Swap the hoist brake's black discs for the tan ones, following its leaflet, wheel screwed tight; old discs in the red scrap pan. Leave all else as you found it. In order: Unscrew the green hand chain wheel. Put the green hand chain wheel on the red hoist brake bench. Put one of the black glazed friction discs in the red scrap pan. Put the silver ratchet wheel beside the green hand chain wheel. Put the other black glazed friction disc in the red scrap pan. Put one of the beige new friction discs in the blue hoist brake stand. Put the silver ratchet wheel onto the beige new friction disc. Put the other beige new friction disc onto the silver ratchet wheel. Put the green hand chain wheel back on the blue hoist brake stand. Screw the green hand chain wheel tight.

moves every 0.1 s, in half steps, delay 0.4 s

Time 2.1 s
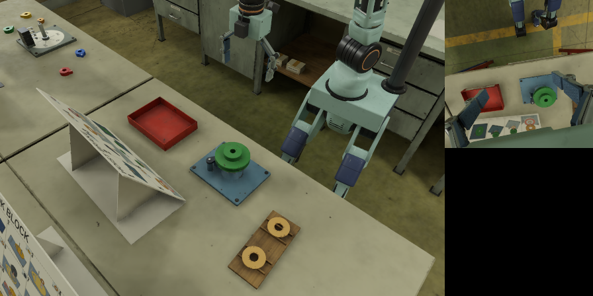C548 R523643455501600500580499439138e604561486

hold
B505501498
B517505492
B531510485
B544513479
B551515476
B550514477
B542512480
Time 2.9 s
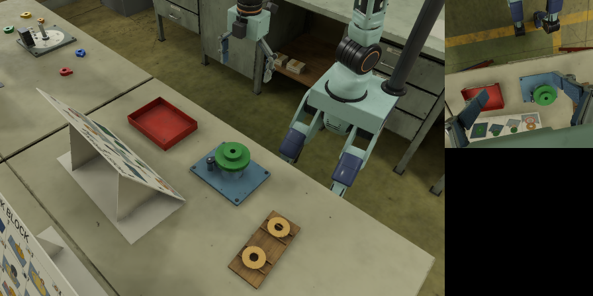C548 R521642452501600500579499438138e603561484

B531509485
B515505493
hold
hold
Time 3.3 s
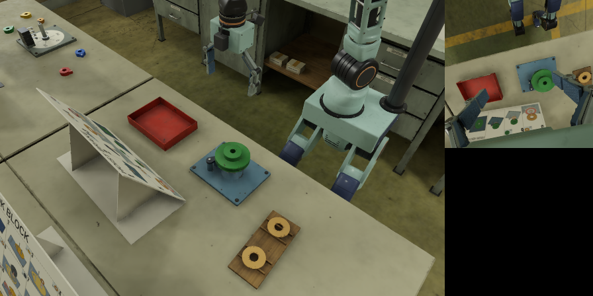C548 R510643438501600500574499433138e594561465

hold
hold
hold
R501502496499514502500
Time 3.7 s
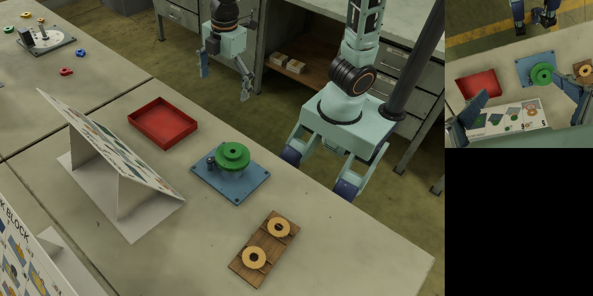C548 R506643435501600500573499432138e590561457

R502506492499528502500
R503512488500534500500
R503518482500534500500
R505524474500536500500
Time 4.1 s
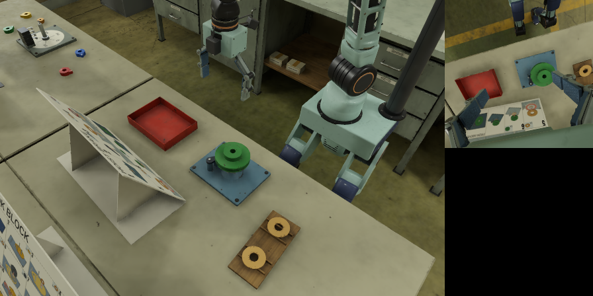C548 R507643435501600500572500431138e590561458

R508528471500534500500
R509534467498534499500
R509538465498534499500
R508540463499534502500
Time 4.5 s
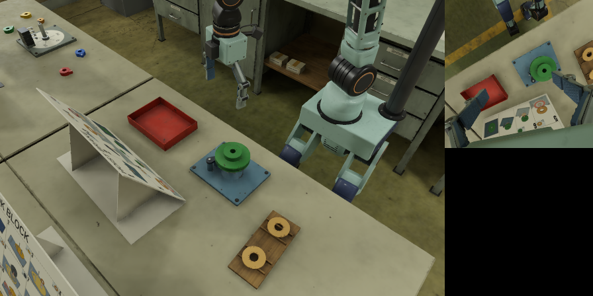C548 R507646432500600500552500415138e590561457

R508538463499532502500
R509538465498532499500
R509540467498534499500
R506540469500534500500
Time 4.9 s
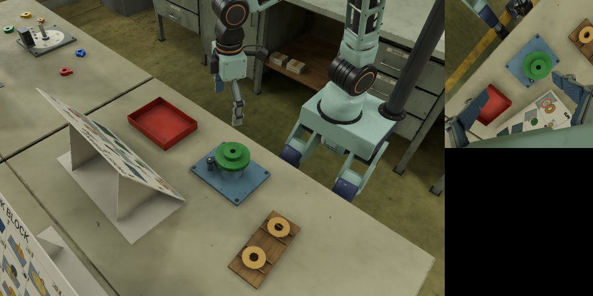C548 R509654424500600500528500404138e589561455

R508540469500532500500
R508540471498532499500
R507536475498532501500
R505530481499534502500
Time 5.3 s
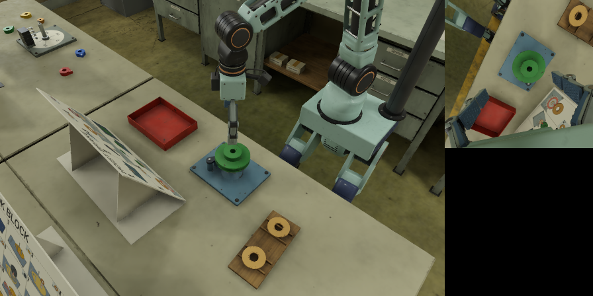C548 R511662417500600500502500400138e586562452

R502524484500534500500
R501516490498532499500
R502510494498532499500
R502504499500520500500
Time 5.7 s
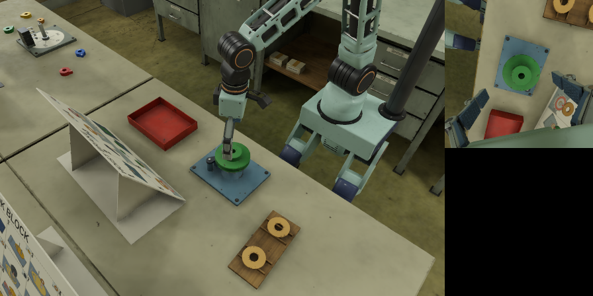C548 R513671411500600500477500403138e583563449

hold
R500500500
hold
R500504500500500500480
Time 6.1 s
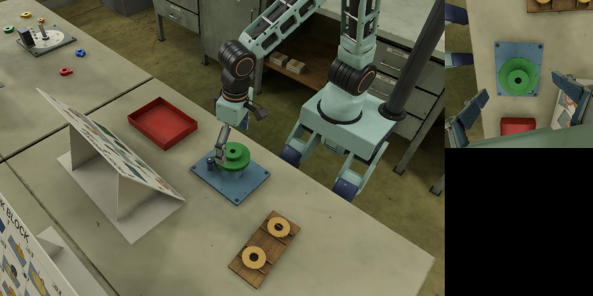C548 R513674409500600500454500411138e582564447

R500522500
R501542502
R500544500
R500534500
R500524500
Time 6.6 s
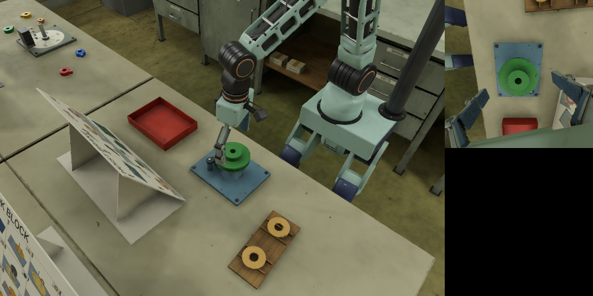C548 R513675409500600500453500412134e582564446

R500518500
R500512500
R500508500
R500504500
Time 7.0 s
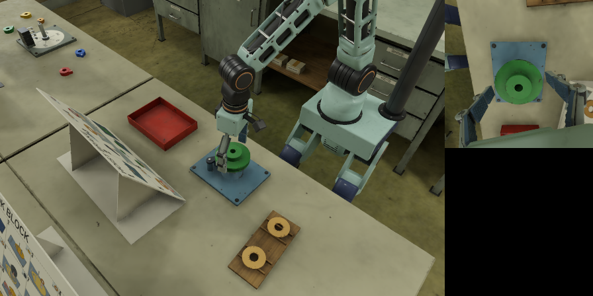C548 R513683409500600501453501412118e578565444

R500502500
hold
R500500500498500499466
hold
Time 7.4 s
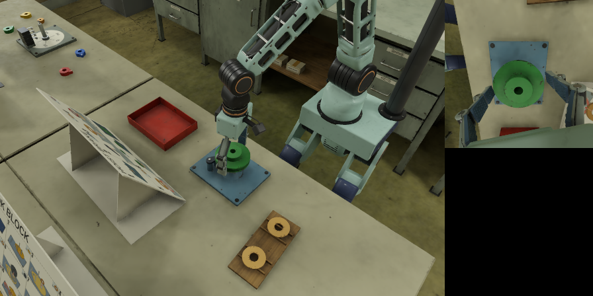C548 R513686409500600500453501412118e577566443

hold
hold
hold
hold
R501500498499476502500
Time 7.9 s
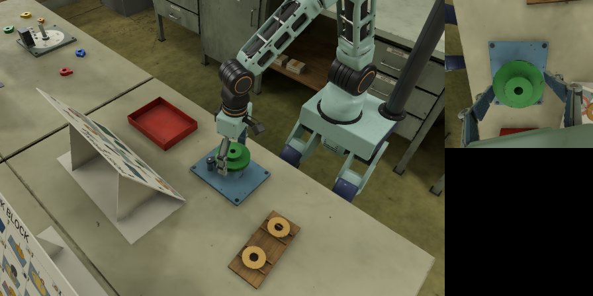C548 R513686409500600500453500412107e577566443

R501500498501436502500
R501500498501402502500
R500500500501392502500
R501500498501392502500
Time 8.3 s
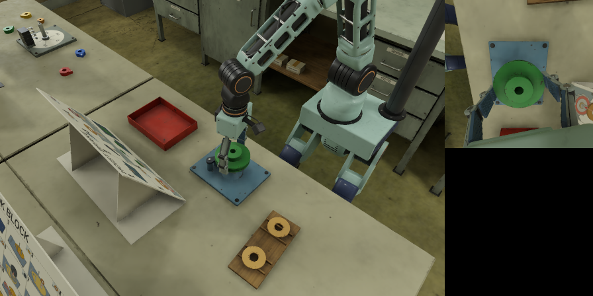C548 R513686409500600500453500412100e577566443

R501500498501396502500
R501500498501398502500
R501500498501398502500
R501500498501398502500
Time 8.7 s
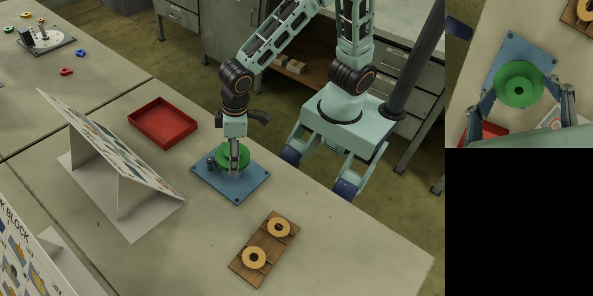C548 R513686409501600500512500401100e576566445

R501500498501394504500
R501500498501396504500
R501500498501398504500
R501500498499398504500
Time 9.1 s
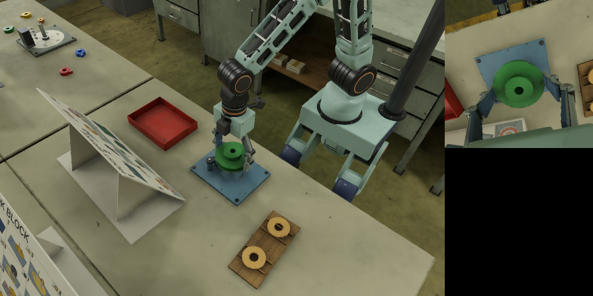C548 R513686409501600500579499438100e575566447

R501500498499396504500
R501500498499396504500
R501500498499398504500
R501500498499398504500
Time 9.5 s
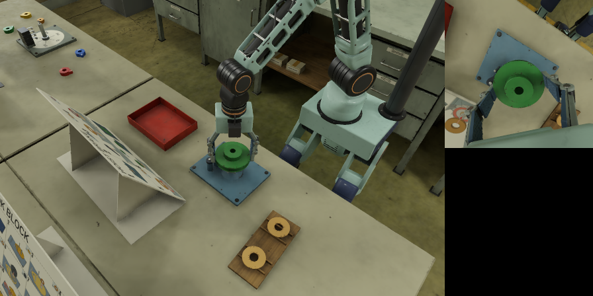C548 R513685409502600500599498513100e573566449

R501500498499398504500
R501500498497408503500
R501500498498424501500
R501500498498448501513
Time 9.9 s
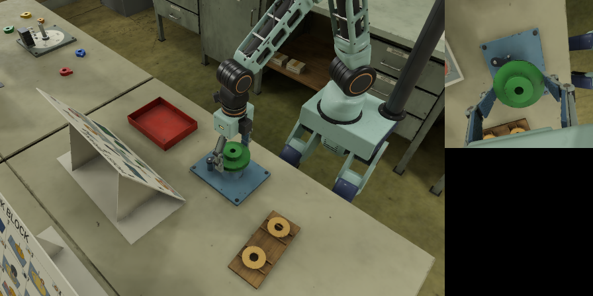C548 R513685409502600501560498580100e572566451

R501502498498476501500
hold
R499500502
hold
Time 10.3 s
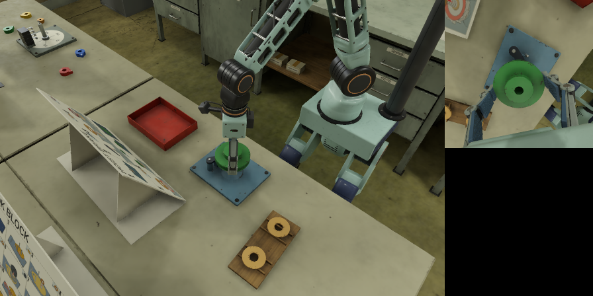C548 R513685409501600501497499600100e571566453

hold
hold
hold
R500500500500544500500
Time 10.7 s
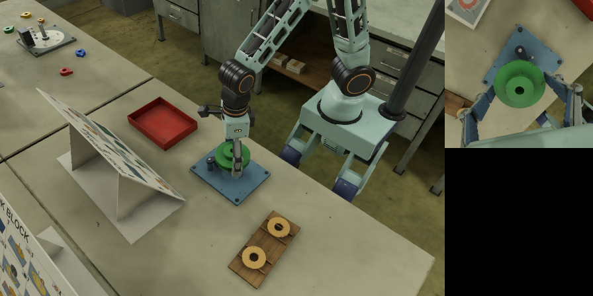C548 R513685409500600500486500599113e571566454

R500500500500586500500
R500500500498602499500
R500500500498604499500
R500500500500602500500
R500500500500602500500
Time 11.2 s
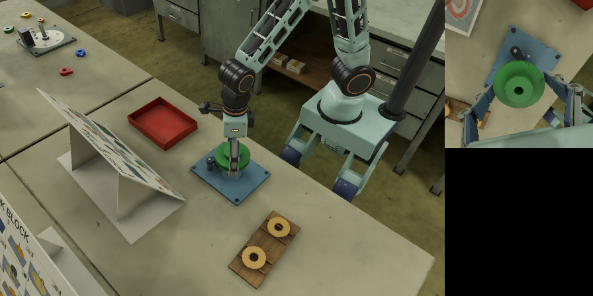C548 R513685409500600500508500600113e571566453

R500500500498602499500
R500500500498602499500
R500500500501602498500
R501500498501600498500
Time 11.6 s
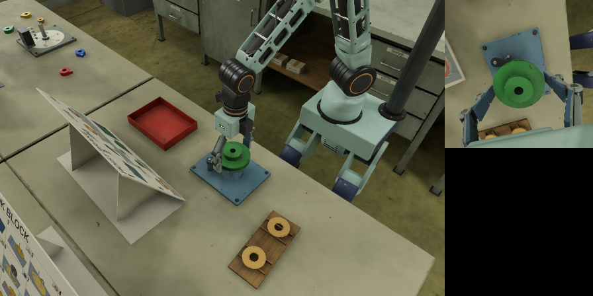C548 R513685409500600500576500565113e573566451

R500500500500604500500
R500500500498600499500
R500500500498604499500
R500500500500602500500
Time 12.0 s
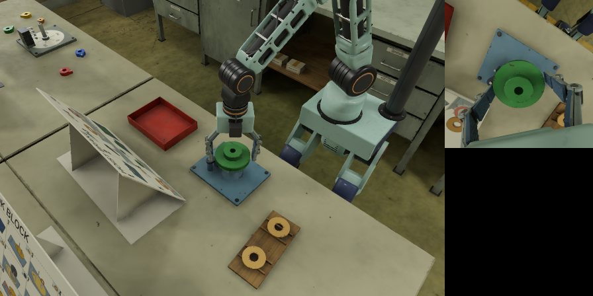C548 R513685409500600500600500492113e574566449

R500500500500600500500
R500500500498602499500
R500500500498604499500
R500500500500602500500
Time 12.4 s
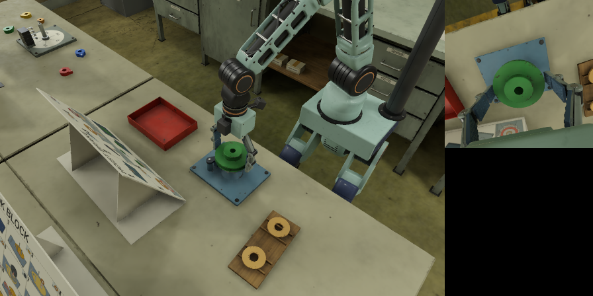C548 R513685409500600500565500424113e576566446

R500500500500600500500
R500502500498600499500
R500500500498602499500
R500500500498602499500
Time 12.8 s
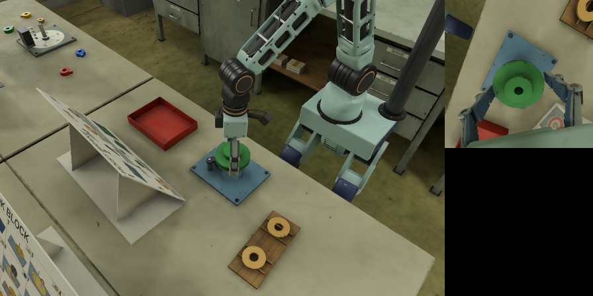C548 R513685409500600500493500400113e577566444

R500500500500604500500e503500497
R502500501500602500500
R500500500498604499500
R501500498498598499500
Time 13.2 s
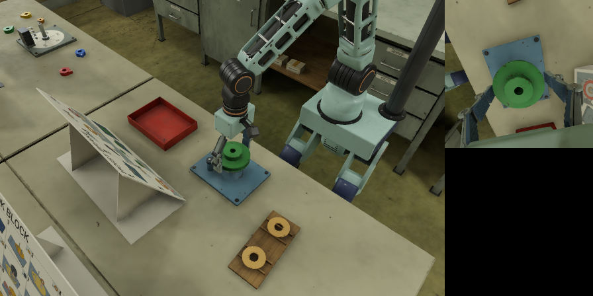C548 R513685409500600500425500434113e578566442

R500500500500582500500
R500500500500564500500
R500500500500538500500
hold
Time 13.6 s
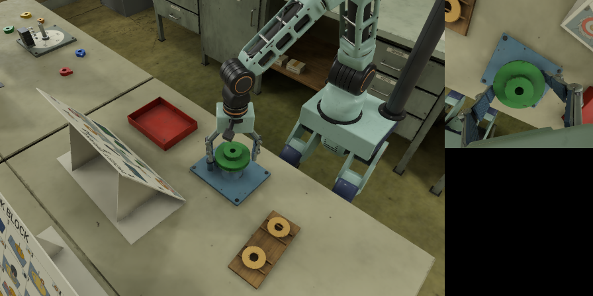C548 R513686409500600500400500505113e579566441

hold
R500500500500498500471
hold
hold
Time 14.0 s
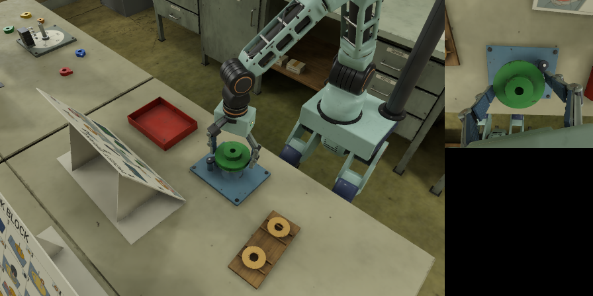C548 R513685409500600500410500544113e580566439

hold
hold
hold
R500500500500492500500
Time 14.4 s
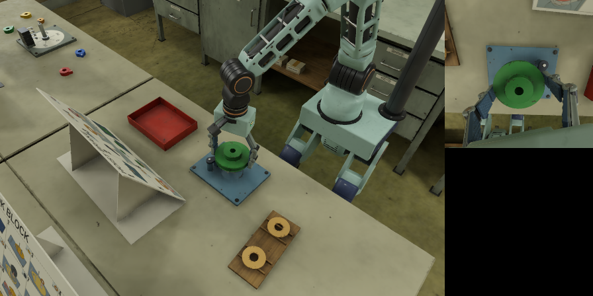C548 R513685409500600500410500544101e580566439

R500500500500456500500
R500500500500418500500
R500500500500402500500
R500500500502398501500
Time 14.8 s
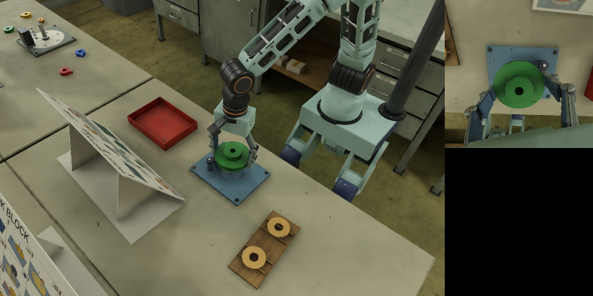C548 R513685409500600500410500543101e580566439

R500500500502398501500
R500500500502398501500
R500500500500398500500
R500500500499398502500
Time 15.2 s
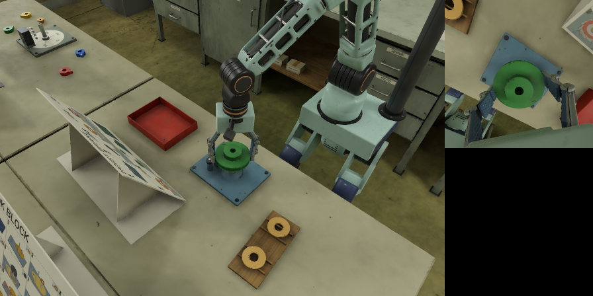C548 R513685409500600500401500483101e579566441

R498500499501398502500
R498500499501396502500
R498500499500396500500
R499500498500398500500
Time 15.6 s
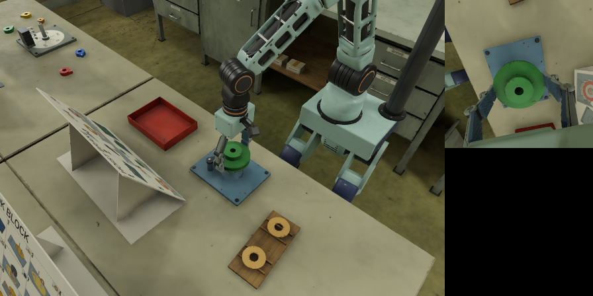C548 R513685409500600500441500419101e578566443

R499500498502398501500
R499500498501396502500
R499500498501396502500
R499500498501398502500
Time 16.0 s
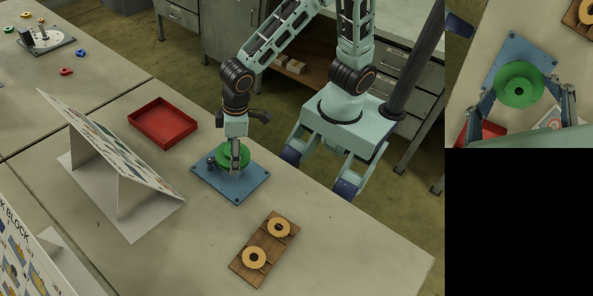C548 R513685409500600500515500401101e577566445

R499500498501396502500
R499500498501396502500
R501500498501400502500
R501500496501398502500
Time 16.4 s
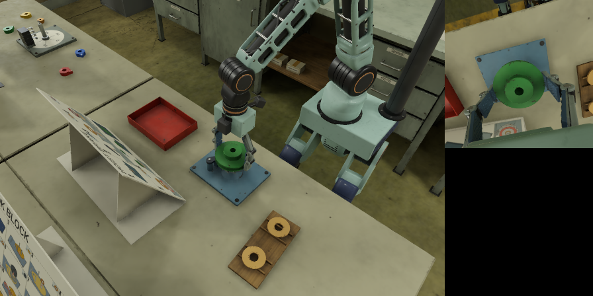C548 R513685409501600499580499440101e576566447

R501498496501398504500
R501498496501400504500
R501498496501398504500
R501498498499396504500
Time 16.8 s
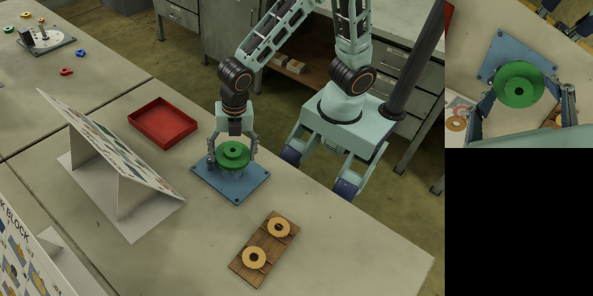C548 R513685410501600499599499515101e574566449

R502498499499398504500
R502498499499402504500
R502498499498414501500
R502498499498436501512
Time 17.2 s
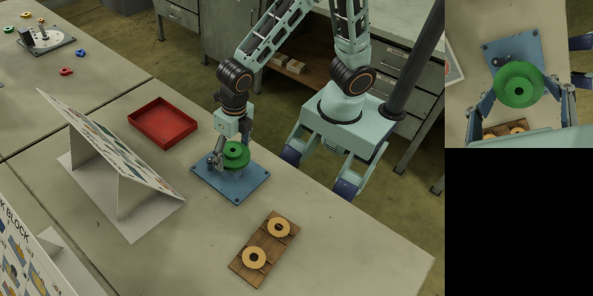C548 R513685409501600501560499580101e572566451

R502498499498464501500
hold
R500502500498500499500
hold
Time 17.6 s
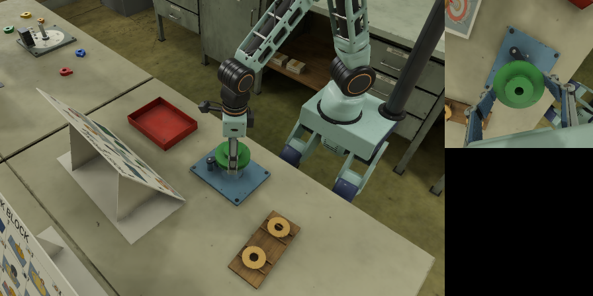C548 R513685409500600501496499600101e572566453

R500500500
R500500500500500500500
hold
R500500500
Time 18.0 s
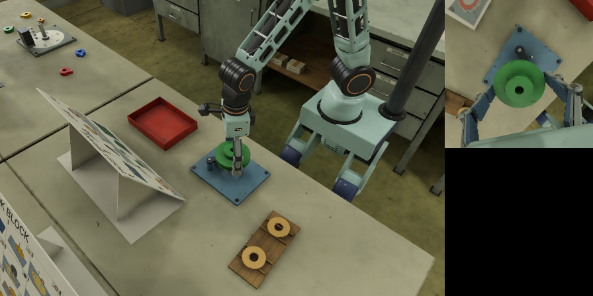C548 R513685409500600500486500599113e572566454

R500500500500508500500
R500500500500544500500
R500500500500582500500
R500498500500598500500
R500500500498602499500
R500500500498602499500
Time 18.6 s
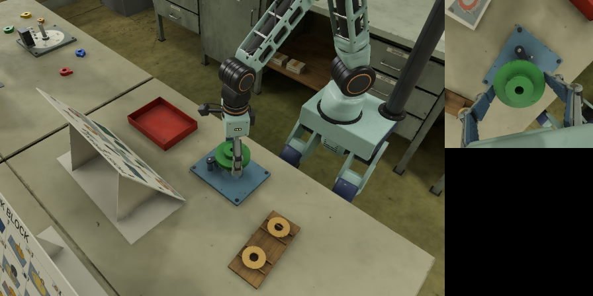C548 R513685409500600500488500599113e572566454

R500500500500600500500
R500500500500604500500
R500500500498604499500
R500500500498600499500
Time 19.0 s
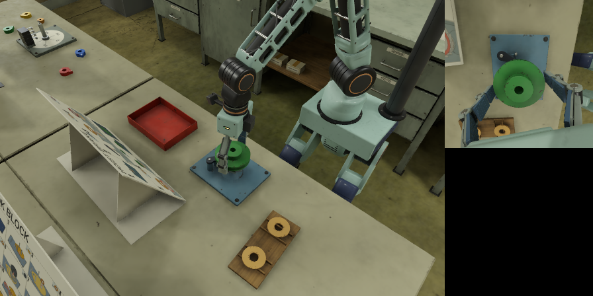C548 R513684409500600500555500584113e573566451

R500500500501602498500
R500500500501600498500
R500502500498602499500
R500500500498602499500
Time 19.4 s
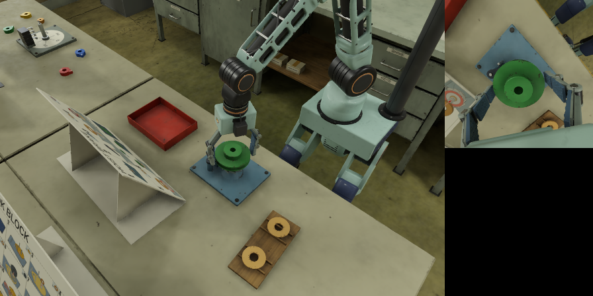C548 R513684409500600500598500521113e575566449

R500500500500604500500
R500500500500604500500
R500500500498602499500
R500500500498600499500
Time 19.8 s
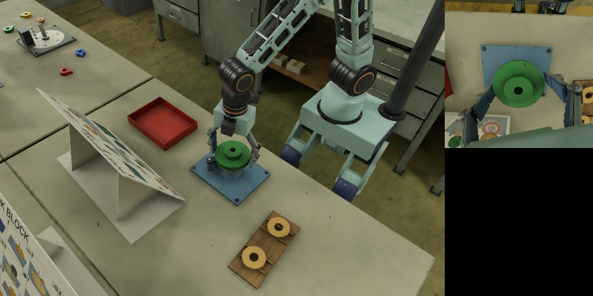C548 R513685409500600500585500447113e576566447

R500500500500602500500
R500500500500604500500
R500500500498602499500
R500500500498602499500
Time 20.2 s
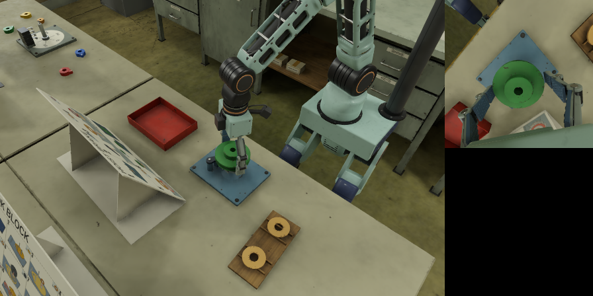C548 R513685409500600500522500403113e577566445

R500500500498602499500
R500500500500602500500e501500496
R500502500501604498500
R500500500498602499500
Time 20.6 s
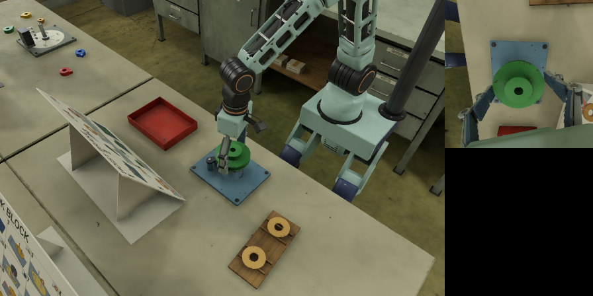C548 R513684409500600500448500415113e578566443

R501500498498600499500
R500500500500586500500
R500500500500566500500
R500500500500536500500
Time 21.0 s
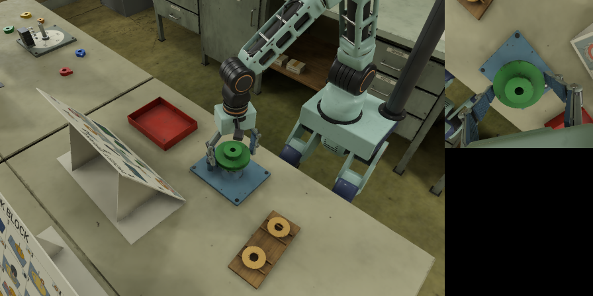C548 R513685409500600500403500476113e579566441

hold
hold
R500500500500500500471
hold
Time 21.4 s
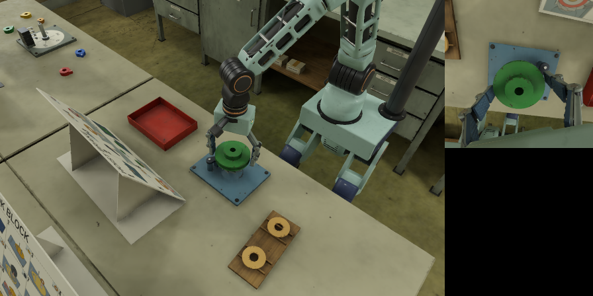C548 R513685409500600500408500539113e580566439

hold
hold
hold
hold
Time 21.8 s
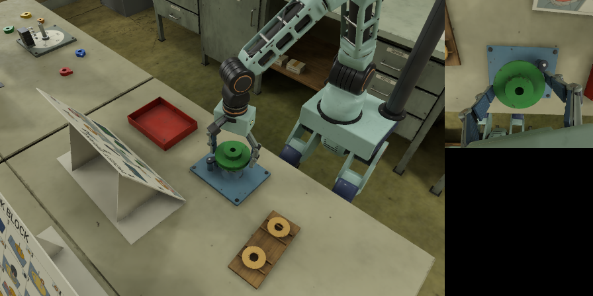C548 R513685409500600500410500544110e580566439

R500500500500492500500
R500500500500456500500
R500500500500418500500
R500500500500400500500
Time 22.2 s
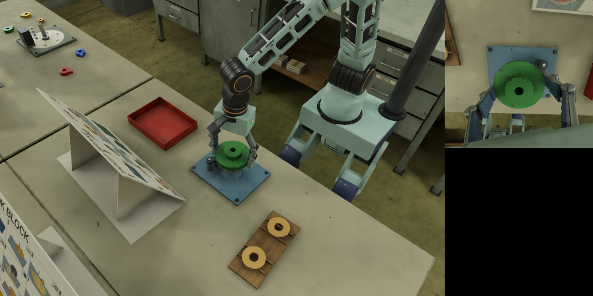C548 R513685409500600500410500544101e580566439

R500500500502398501500
R500500500501398502500
R500500500499398502500
R500500500499396502500
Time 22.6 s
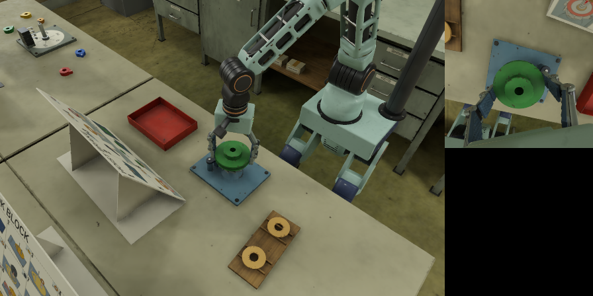C548 R513685409500600500401500513101e579566440

R500500500499398502500
R500500500501398502500
R500498500501396502500
R498498499499398502500
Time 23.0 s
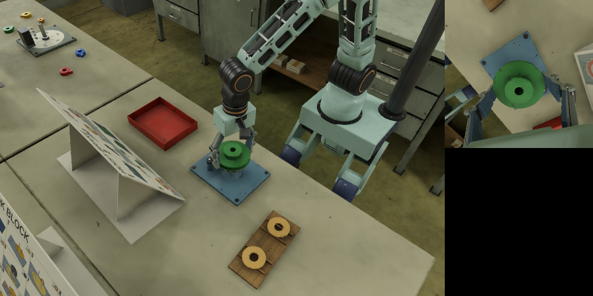C548 R513684409501600500420500439101e578566443

R498498499500398500500
R499498498500398500500
R499498498500400500500
R499498498502400501500
